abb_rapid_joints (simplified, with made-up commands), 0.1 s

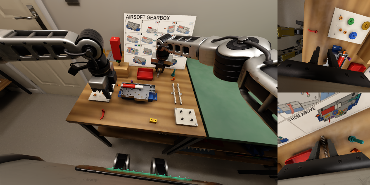R joints 87 0 -114 37 -84 63 50, 638 -73 20, 25 -5 -97, -18 -98 0, 26. L joints 92 48 -96 123 -91 86 -17, 360 160 102, 0 0 -100, 100 -1 0, 26. Torso joints 373. Base. Head 6 52. Camera 115 8 439, 61 6 -79, 11 -99 0
T_ROB_R: MoveAbsJ [86.5,0.1,-114.1,36.7,-84.2,63.1,49.7], v10, fine, tool0;
T_ROB_R: g_MoveTo 26.1;
T_ROB_L: MoveAbsJ [92.1,48.4,-95.7,122.5,-91.0,85.6,-16.7], v10, fine, tool0;
T_ROB_L: g_MoveTo 26.5;
Set_torso [372.7];
Set_base [0.0,0.0,0.0];
Set_head [6.0,52.0];

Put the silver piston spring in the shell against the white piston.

T_ROB_R: MoveAbsJ [86.0,0.0,-114.2,36.4,-84.3,62.7,49.7], v40, fine, tool0;
Set_base [-0.1,0.0,0.0];
